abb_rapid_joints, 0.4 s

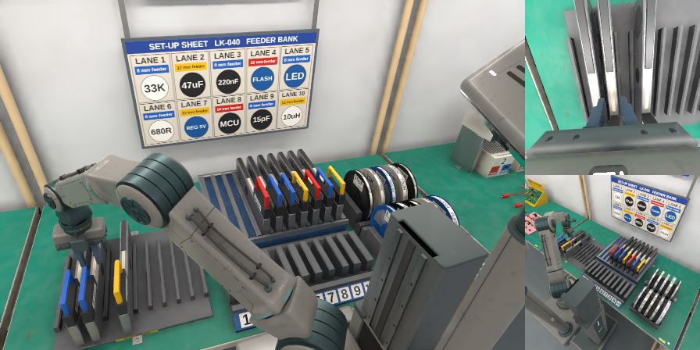R joints 38 43 -14 80 12 58 38, 466 -441 95, 1 0 -100, -100 6 -1, 27. Torso joints 492. Base. Camera 283 298 827, -30 -76 -58, -94 35 3
MoveAbsJ [38.4,42.6,-14.5,80.1,11.6,58.4,38.0], vmax, fine, tool0;
g_MoveTo 26.9;
Set_torso [492.4];
Set_base [0.0,0.0,0.0];

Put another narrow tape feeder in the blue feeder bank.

MoveAbsJ [38.1,45.9,-14.1,82.6,12.2,52.8,37.7], vmax, fine, tool0;
